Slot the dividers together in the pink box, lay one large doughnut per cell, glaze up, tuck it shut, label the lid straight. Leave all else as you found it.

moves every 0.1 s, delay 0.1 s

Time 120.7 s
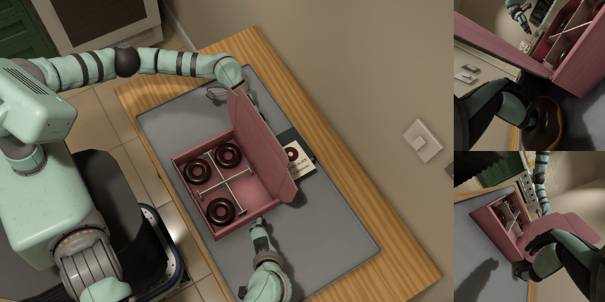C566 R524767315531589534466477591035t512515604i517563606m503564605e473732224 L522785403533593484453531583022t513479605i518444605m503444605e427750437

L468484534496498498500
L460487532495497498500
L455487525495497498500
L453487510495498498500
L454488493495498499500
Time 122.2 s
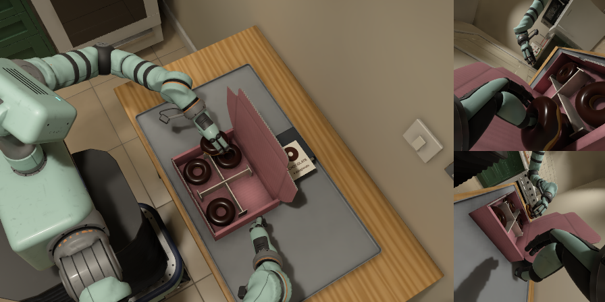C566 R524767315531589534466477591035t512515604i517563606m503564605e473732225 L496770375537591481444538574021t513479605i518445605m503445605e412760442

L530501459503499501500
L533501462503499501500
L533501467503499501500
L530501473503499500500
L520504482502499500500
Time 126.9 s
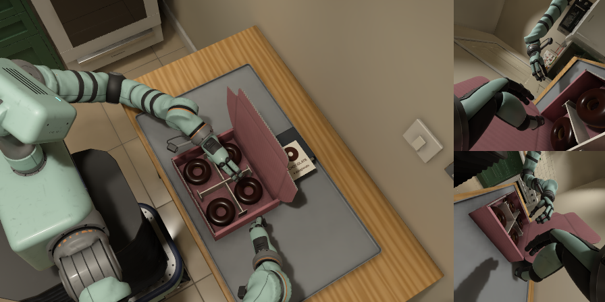C566 R523767315531589534466477591035t512515604i517563606m503564605e473732225 L502764356548581466448558563036t513485605i518436605m503436605e417770426

L493494503
L497498501499500499500
hold
hold
hold
L498497500
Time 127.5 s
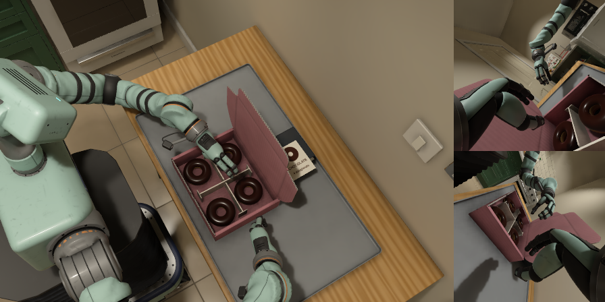C566 R524767315531589534466477591035t512515604i517563606m503564605e473732225 L500762357550578463449561560036t513485605i518436605m503436605e413772426

L498493498498502499500
L498488496496504497500e503495503
L498483495495505495500e504493506
L497477494493506494500e506492507
L497472493491507492500e507490508
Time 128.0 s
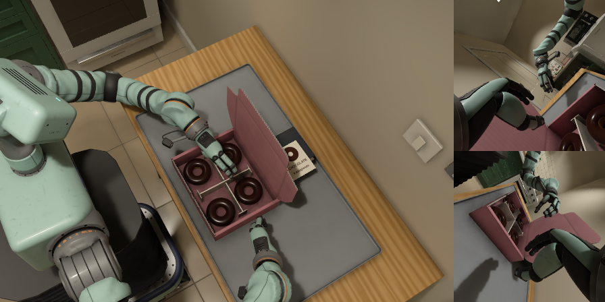C566 R523767315531589534466477591035t512515604i517563606m503564605e473732225 L500756354551573455456567559036t513485605i518436605m503436605e414771427

L496466493489507491500e507487510
L496461495487506491500e508485510
L497456498485505491500e508484511
L498451501482504491500e509482512
L500448506480502491500e509480512
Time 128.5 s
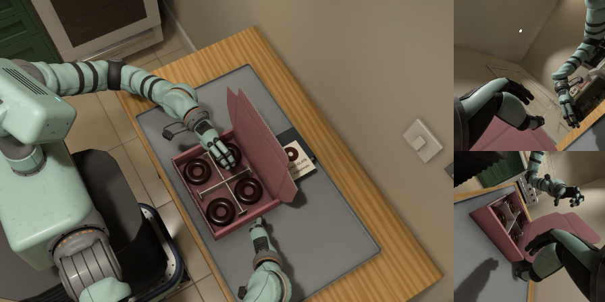C566 R523767315531589534466477591035t512515604i517563606m503564605e473732225 L499735351555551434474586544036t513485605i518436605m503436605e418763433

L504447512479499493500e509478512
L508446518479495495500e509477512
L512447523479491498500e508477511
L516451529479488501500e507476510
L519458534480485504500e506475509
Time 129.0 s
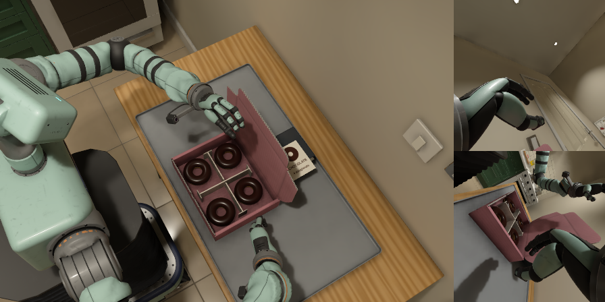C566 R524767315531589534466477591035t512515604i517563605m503564605e473732225 L504705361565518426480598506036t513485605i518436605m503436605e423749441

L522466537482483508500e505474509
L524474539485481512500e505472509
L523483540489479515500e504472509
L521491539492479518500e503471508
L517499537495479520500e501470507
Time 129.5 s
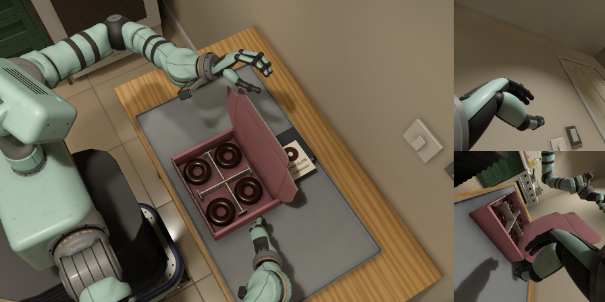C566 R524767315531589534466477591035t512515604i517563606m503564605e473732224 L518691382584516448465589470036t513485605i518436605m503436605e426734447

L511505535498480522500e500471506
L505509532501483523500e499473506
L499512527503485524500e499474505
L494514524505487524500e498475504
L490513520506490523500e497477503
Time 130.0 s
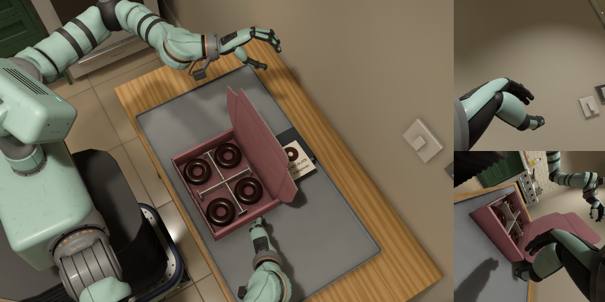C566 R523767315531589534466477591035t512515604i517563606m503564605e473732224 L523698400582552476443569455036t513485605i518436605m503436605e425719450

L486511517506492522500e497479502
L484510514506494520500
L484508510506496518500
L485506508505498515500
L487504507504499512500
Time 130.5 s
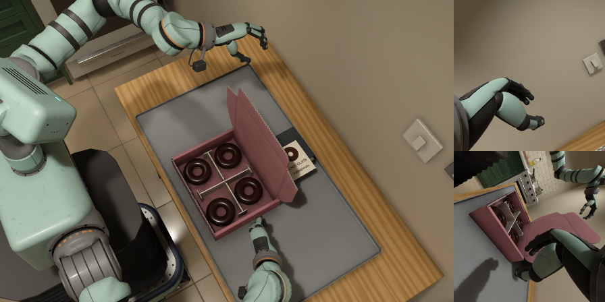C566 R523767315531589534466477591035t512515604i517563605m503564605e473732224 L515705409559581493426550455036t513485605i518436605m503436605e423707452

L489502505503499509500
L492500503502499506500
Le502501499
hold
hold
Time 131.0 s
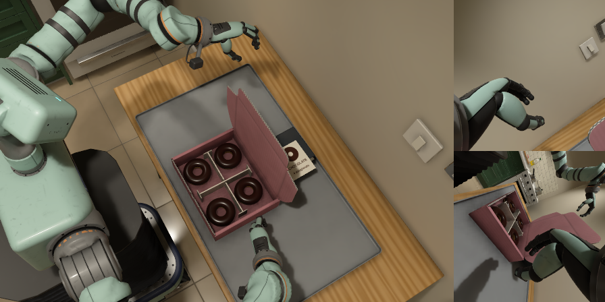C566 R523767315531589534466477591035t512515604i517563605m503564605e473732224 L511707411548587497421542456036t513485605i518436605m503436605e422704452

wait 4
L498499501
hold
L498499500
hold
hold
B500499500
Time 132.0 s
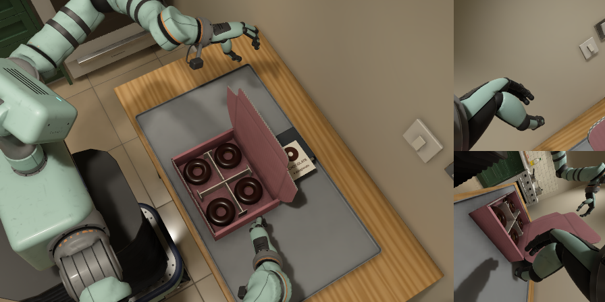C566 R523767315531589534466477591035t512515604i517563606m503564605e473732224 L511707411548587497421542456036t513485605i518436605m503436605e422704452

B497492500
B492478500
B487464500
B483455500
B482451500
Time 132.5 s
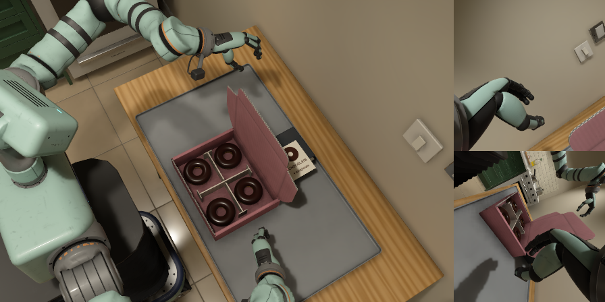C566 R525767304531589533466478591035t512515604i517563606m503564605e474732215 L513707400549587497421542455036t513485605i518436605m503436605e424704443

B483453500
B486462500
B491475500
B496490500
hold
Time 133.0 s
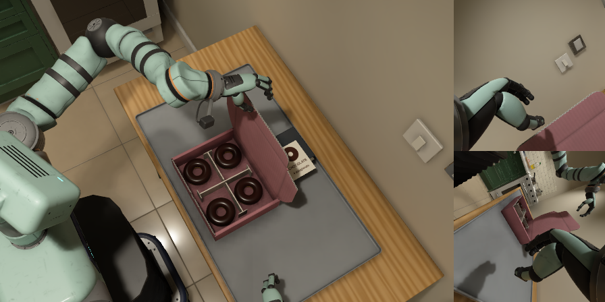C566 R529767280531589534466477591035t512515604i517563605m503564605e479732192 L517707376548588498421543456036t513485605i518436605m503436605e427704420

hold
hold
hold
hold
R499499498
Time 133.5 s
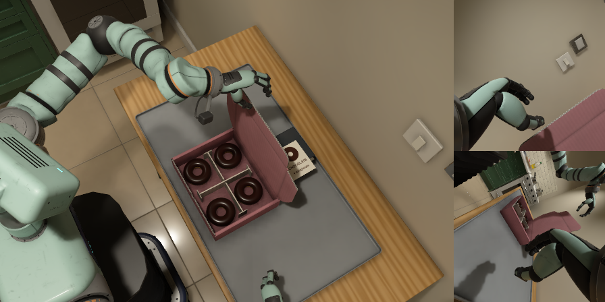C566 R529767282531589534466477591035t512515604i517563606m503564605e478732191 L517707378548587497421542456036t513485605i518436605m503436605e428704419

hold
hold
hold
L498504500
L498510499
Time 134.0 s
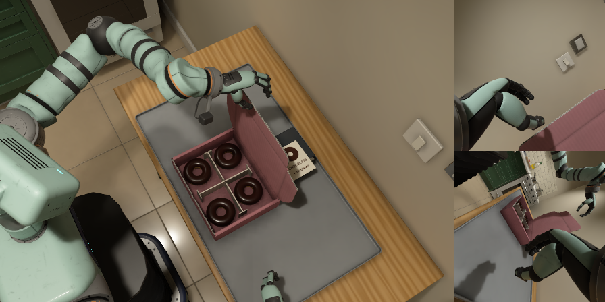C566 R529767282531589534466477591035t512515604i517563606m503564605e478732191 L516707378548587497421542456036t513485605i518436605m503436605e428704419

L498516500
L498520501
L498520502
L498517501
L499514501
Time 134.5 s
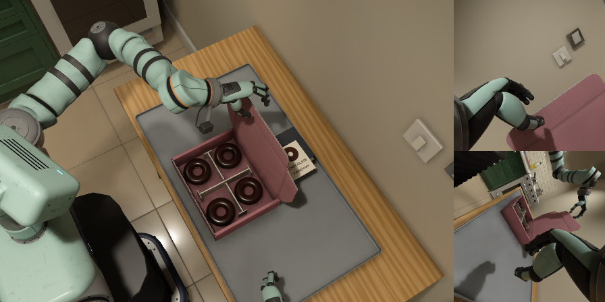C566 R529767282531589534466477591035t512515604i517563605m503564605e478732191 L516718378548587497421542456036t513485605i518436605m503436605e427710421

L499510500
L498505500
hold
hold
hold
Lt500493500i500505500m500505500
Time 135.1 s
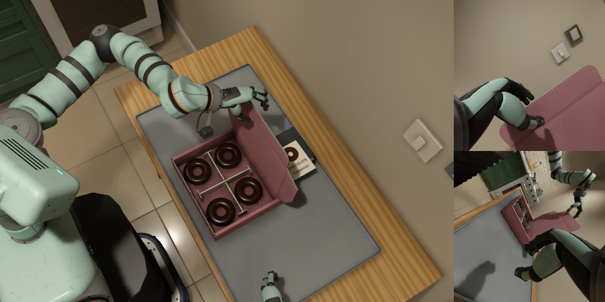C566 R529767282531589534466477591035t512515604i517563606m503564605e478732191 L516722378548587497421542456036t513485605i518436605m503436605e426713421

hold
Li500505500m500505500
Lt500495500i500506500m500505500
Lt500495500i500505500m500505500
Li500506500m500505500
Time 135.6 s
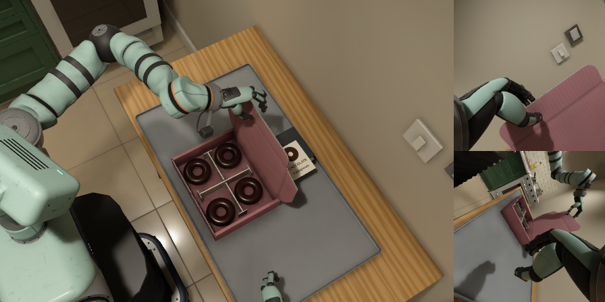C566 R529767282531589534466477591035t512515604i517563606m503564605e478732191 L516722378548587497421542456021t513477605i518444606m503443605e426713421

Lt500495500i500506500m500506500
Lt500495500i500506500m500505500
Lt500495500i500506500m500506500
Lt500495500i500506500m500506500
Lt499495500i500506500m500506500
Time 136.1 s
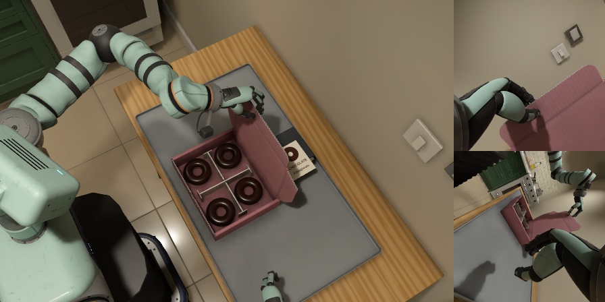C566 R529767282531589534466477591035t512515604i517563606m503564605e478732191 L516722378548587497421542456005t513470605i518452606m503452606e426713421

Lt499494500i500505500m500506500
Lt500496498i499505498m500501499
Lt501490496i499509496m501502498
Lt502484493i499511495m501503497
Lt502483493m501504497
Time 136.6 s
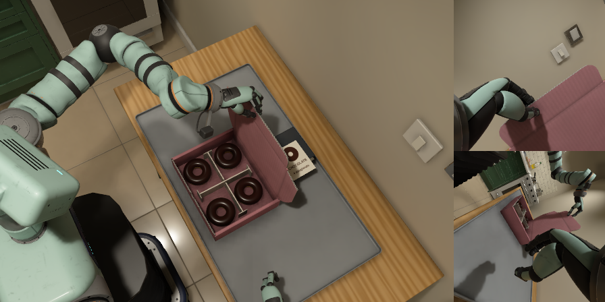C566 R529767282531589534466477591035t512515604i517563606m503564605e478732191 L516722378548588497421542456000t513468605i518456606m504456605e426713421

Li499511495m500505498
L498498500501500498500i498512495
L496498499502500496500
L494499498504500492500
L493501497507500488500
L492503497508500486500
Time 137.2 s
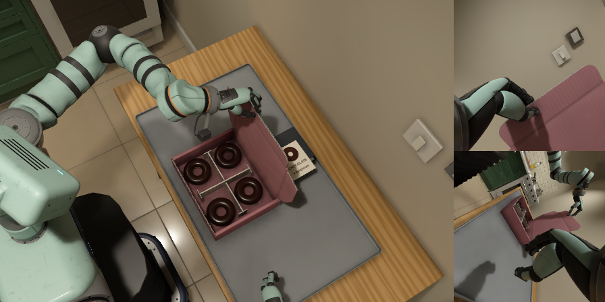C566 R529767282531589534466477591035t512515604i517563606m503564605e478732191 L516722378554584500424549457000t513467604i517455606m503456605e425715422

L492505496509500485500
L492507497509500484500
L493510497509501484500e493520502
L495513498509500484500e494520500
L497515499509500485500t500487495
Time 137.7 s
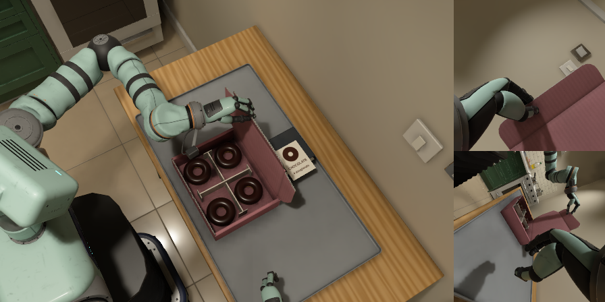C566 R529767281531589534466477591035t512515604i517563606m503564605e478732191 L512723376576564513442575468000t514465604i517453606m503455606e422725423

L498517500509500485500t500487495
L499519500509500485500
L501519501509500485500e496519497
L501517501509500484500e498515496
L500516501509500484500
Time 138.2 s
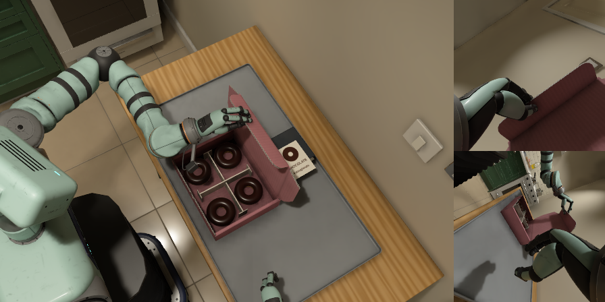C566 R529767281531589534466477591035t512515604i517563606m503564605e478732192 L511728375591535521469593482000t514462603i517452607m503452607e419736422

L500515501509500485500
L501514501508500486500
L502513502508500486500
L503512502507500489500
L502509502505500493500e504504496
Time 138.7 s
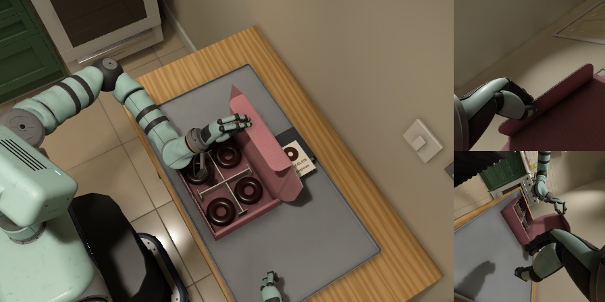C566 R529767281531589534466477591035t512515604i517563606m503564605e478732192 L512734375597502525498600499000t513463603i517453606m503452607e419744419

L501506501502501496500
Lt502487494i499513495
L500502501500500500500
hold
hold
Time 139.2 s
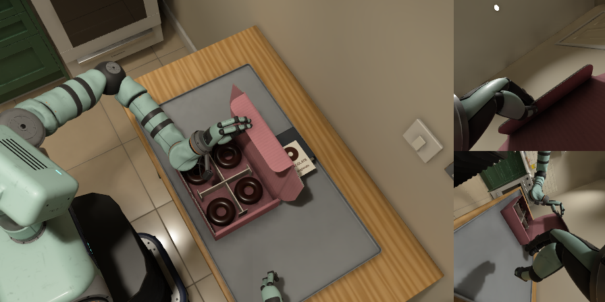C566 R529767282531589534466477591035t512515604i517563605m503564605e478732191 L512736375597492524507600504000t513463603i517453606m503452607e420745417

L499499500500500500500
hold
L500500501
hold
Rt500502500i500498500m500499500 Lt502488494i500512495m501508496
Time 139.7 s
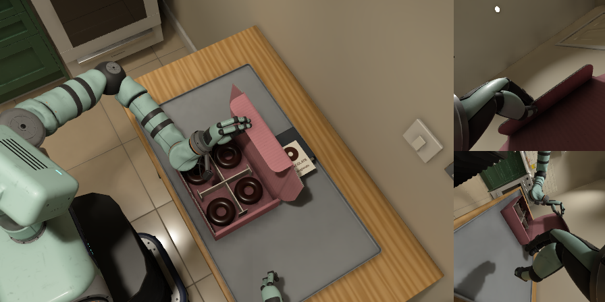C566 R529767282531589534466477591035t512515604i517563606m503564605e478732191 L512735375597492524508600504000t513463603i516453606m503452607e420745417

R500497502501498499500t501504500 Lt501494498i500505498m500504498
R501495506501496498500t500501500i500499500 Lt500501500i500499500m500499500
R503492511502493496500m500499500 Li500499500
R505489516503490495500t500499500m500499500 Lt500502500i500499500m500499500
R506487518504488494500 L495500500499500501500t500503500i500499499m500499499
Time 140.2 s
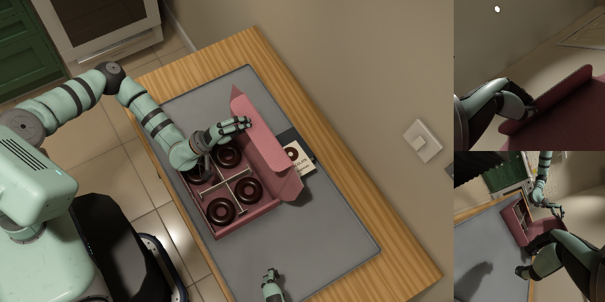C566 R530765284532587537459477588032t513517604i517562605m503563605e480734193 L512735375597492524508600504001t513464603i516450607m503450607e420745417

R506486520505486493500 L488499498t500504500i499498499m500498499
R506485521505486492500 L482497497500497502500t500511501i500493499m501493499
R506485520505486492500 L479495497501494504500t500516501i501488498m501489498
R505486520505485492500 L481496498501490505500i502490497m501489497
R505486520505485492500 L486499500501486506500i502493497m500494498e501508495
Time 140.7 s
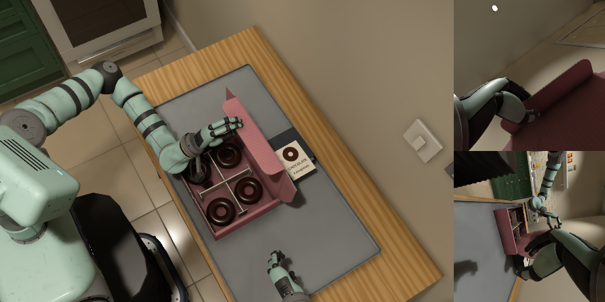C566 R534758295531579553435477572032t513517604i517562605m503562605e490740204 L505734374596495528504600504021t513474604i516440606m503441606e417746419

R506486520505486492500 L489501501501485507500i502497499m499500500
R506486520505486492500 L490503502500485508500t500502500i501500500m500503501
R505487519505486492500 L490504505499487511500i500502501
R505486520505486492500 L490504507499489514500i500504501m500504500
R506486521505486492500 L491504509499494515500i500504501m500505500
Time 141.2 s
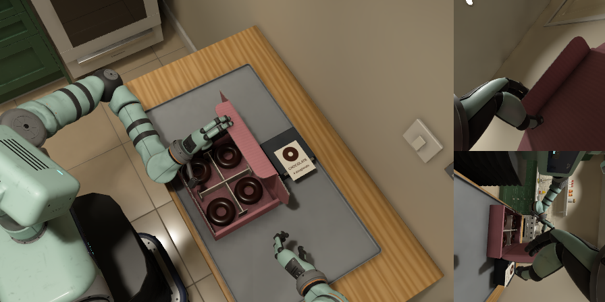C566 R538751307525569568414482548032t513517604i517562605m503562605e500743218 L499736375585510552486599504036t513483604i519433604m504435606e416752416

R506487521504486492500 L492504510500499516500i499505500e492490511
R506486520504486492500 L493504510502502517500i499506500m500505499e491482516
R506486520505486492500 L493504511503504517500i499507500m500505499e488477518
R506487520505486493500 L494504511504507516500i499508500m500505499
R506487518504486493500 L495504511505509515500i499509500
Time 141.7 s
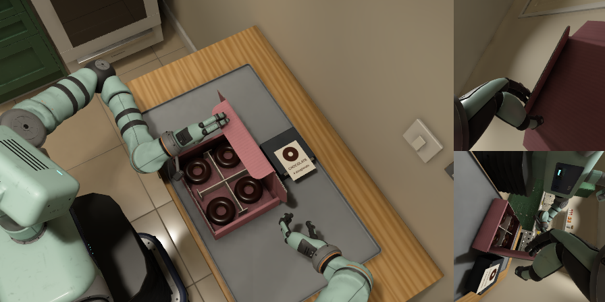C566 R542744318513559580402493521032t513517604i517562605m503562605e509740235 L495739380577533555457590507035t513483604i518433605m503437606e412746422

R505489514504488493500 L495504511506510514500i499511499m500506498
R503492509503491494500 L495503511507511513500i500511499
R500498507502495497500 L496502511508511512500i500511499
R496504509 L496502510509511512500i500512498m500498500
R496504507500500499500 L496501509510512511500m500496501
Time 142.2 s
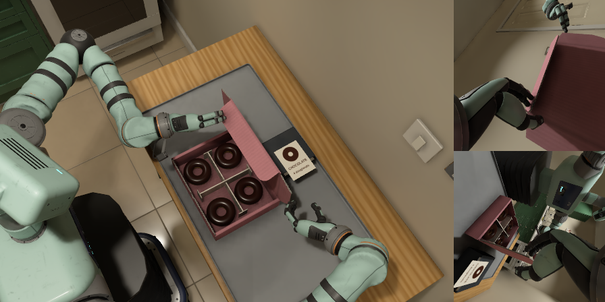C566 R544740325502552585400503500032t513517604i517562605m503562605e513735247 L493741385577545546439574528031t513483604i517436606m503442604e401727431

L497500509510513509500e480465505
L497499509510513508500i500499500
R498498499 L496499508510512509500i500494501
L496498507511511509500i500493501
L497497507511511509500
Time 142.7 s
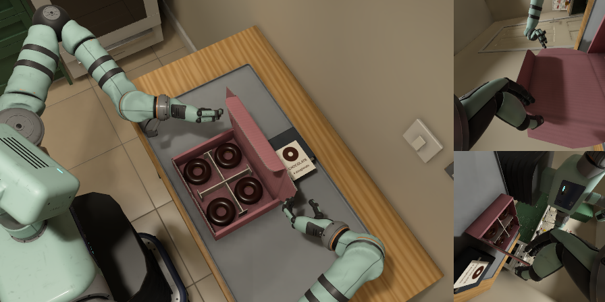C566 R543741327502552585400503500032t513517604i517562605m503562605e513736248 L491742389578551537437555556029t513483604i517443605m503439605e390710434

L497498507511512508500
L497498508511512507500
L497498508511512507500
L498498507511513507500
L498498507511512508500
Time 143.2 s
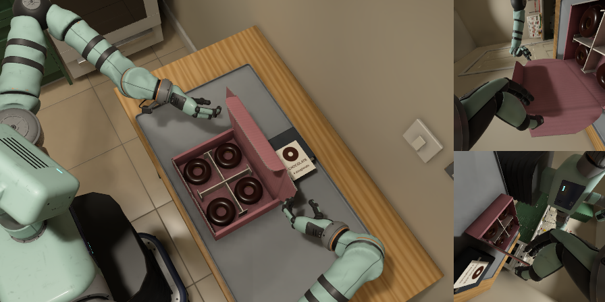C566 R543741327502553585400503500032t513517604i517562605m503562605e513736248 L490742394578555531447531579032t513483604i517439605m503438605e384698433

L498497507511511509500
L499497507511512509500
L499497507511512508500
L499497507510512508500
L499496508509513509500
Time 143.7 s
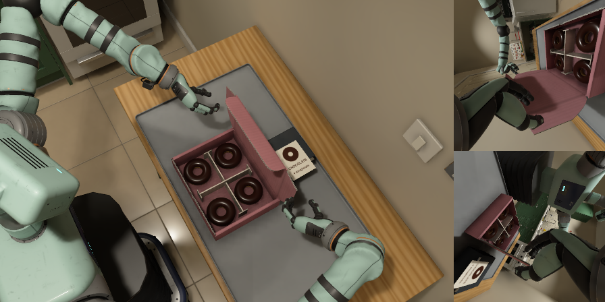C566 R543741327502553585400503500032t513517604i517562605m503562605e513736248 L490741398576560525465505593032t513483604i517439605m503438605e386683428

L499496509509513509500
L500497509508513510500e516485490
L500497508507514510500e516494494
L500496509506514509500e515501498
L501496510504515508500e515508502
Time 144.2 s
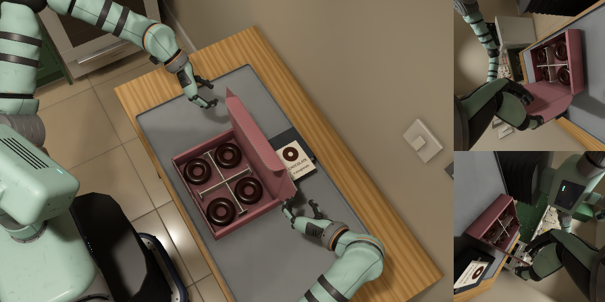C566 R543741327502553585400503500032t513517604i517562605m503562605e513736248 L490740403570569516491486599032t513483604i517439605m503438605e393673423

L501497510502516508500
L501498511499516507500
L502497512497516506500
L503497512495516503500
L503498512492516500500
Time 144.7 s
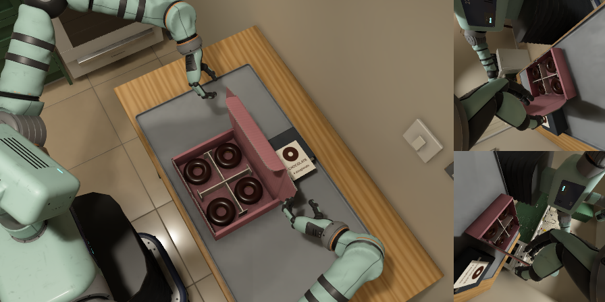C566 R543741327502553585400503500032t513517604i517562605m503562605e513736248 L491739409562578497524485596032t513483604i517439605m503438605e403677423

L502500512490513495500
L501500511490510491500
L500500510490508488500
L500500508491507486500
L500500505493506487500
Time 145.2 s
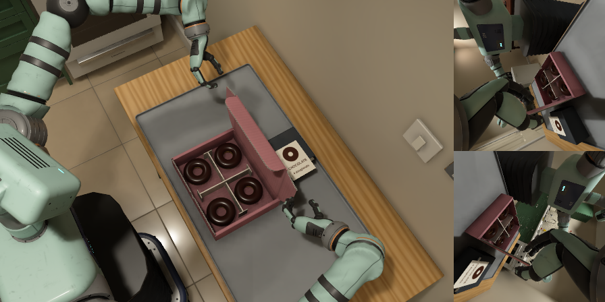C566 R543741327502553585400503500032t513517604i517562605m503562605e513736248 L493739414567568469545497589032t513483604i517439605m503438605e409688425

L499500503494505489500
L501502498496504493500
L504505492
L503505492
hold
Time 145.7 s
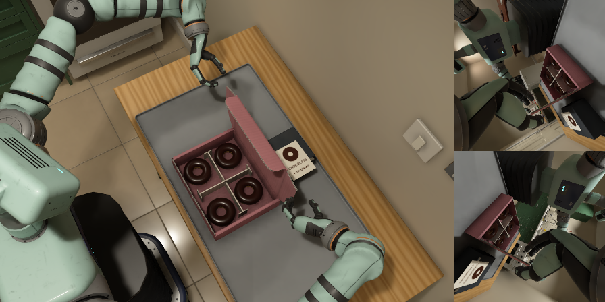C566 R543741327502553585400503500032t513517604i517562605m503562605e513736248 L494741415573553457552497585032t513483604i517439605m503438605e411695427

hold
hold
L499498499
hold
R499499499 L500498498
R499499498
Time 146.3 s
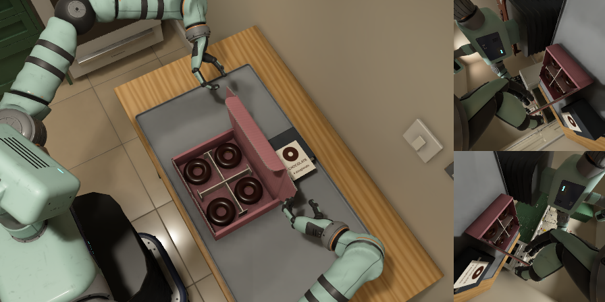C566 R543741327502553585400503500032t513517604i517562605m503562605e513736248 L495741414573553457552497585032t513483604i517439605m503438605e411695427

L499498498
hold
hold
R499501504500500501500 L502502497499500501500
R498504509499499502500 L505506494
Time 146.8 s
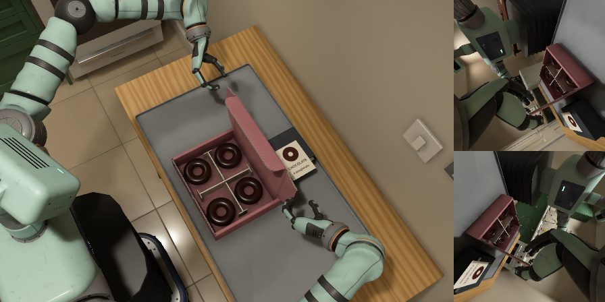C566 R543742327502553585400503500032t513517604i517562605m503562605e513736247 L495741413573553457552497585032t513483604i517439605m503438605e411695427

R496508512 L507509491
R493509512500500501500 L507510488
R491509512 L506509486
R491508511 L506508486
R493507510 L505507488e510503496
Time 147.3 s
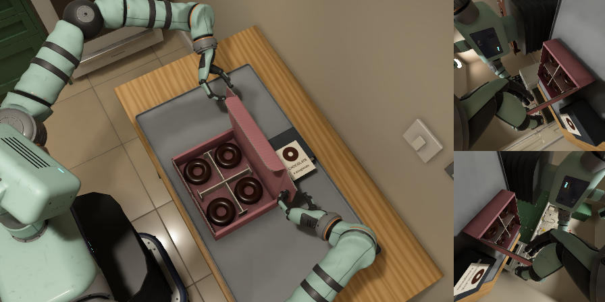C566 R541747334500553585400501500032t513517604i517562605m503562605e512739252 L499747408573553457552498585032t513483604i517439605m503438605e415698426

R495505508 L503505491
R496502504 L501502495
hold
hold
L499498499
Rt500503500i500497500m500497500 Lt500497500i500502500m500502500
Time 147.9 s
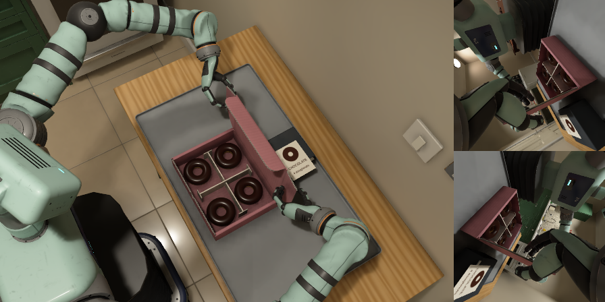C566 R539749337500553585400501500032t513517604i517562605m503562605e512742254 L501750405573553457552498585032t513483604i517439605m503438605e417699425

Rt500505500i500494500m500495500 Lt500495500i500504500m500505500
R499499500m500495500 Lt500495500
Rt500504500i500494500m500495500 Lt500496500i500504500m500505500
Rt500504500i500494500m500495500 Lt500496500i500504500m500505500
Rt500504500i500494500m500495500 Lt500496500i500504500m500505500
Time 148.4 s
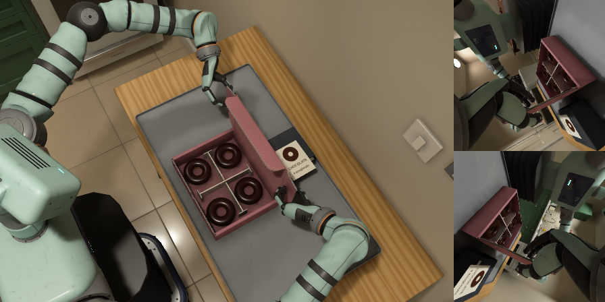C566 R539749337500553585400501500022t513522604i517556606m503556605e512742254 L501750405573553457552498585022t513478604i517443605m503443605e417699425

Rt500504500i500494500m500495500 Li500504500m500505500
Rt500504500i500494500m500495500 Lt500496500i500504500m500505500
Rt500505500i500494500m500495500 Lt500496500i500504500m500505500
Rt500505500i500493500m500495500 Lt500496500i500504500m500505500
Rt500505500m500494500 Lt500496500i501504500m500505500
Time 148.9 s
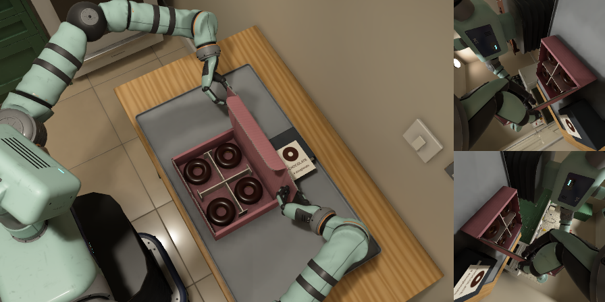C566 R539749337500553585400501500008t513527605i517547606m503549606e512742254 L501750405573553457552498585010t513473604i517449605m504451605e417699425

Rt500501499i500498499m500499499 Lt500501500i501505500m500501500
Rt501509497i500494498m500497498 Li500505500
Rt502517493i499490495m500495496 Li500505500
Rt502520492i499487494m501493496 Lt500495499i500502499m500503499
Lt501487496i499505497m500505498
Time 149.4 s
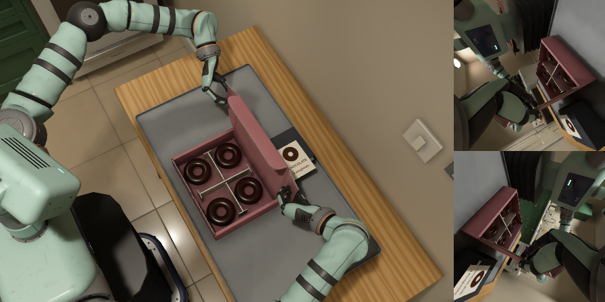C566 R539749337500553585400501499002t513531604i518542605m503547605e512742254 L501750405573553457552498585006t513473605i518455606m503453606e417699425

Lt502480493i499509495m500507497
Lt502480492i499509495m501508496
Rm500495498 Lt502482493i499509496m501509496
hold
hold
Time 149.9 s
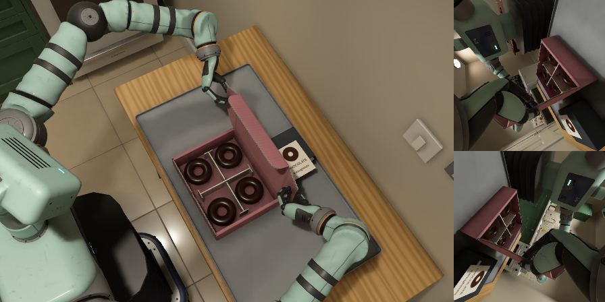C566 R539750337500553585400501499000t511531604i514542605m504545604e512742254 L501750405573553456552498585000t513469604i517458604m504454605e417699425

R497498498500503499500 L497498498500497500500
R495498498500507499500 L496498496499493500500
R493498497501511500500 L494498495500489500500
R491498497501515500500 L492498493501486500500
R488498497501517499500 L492499491500483499500
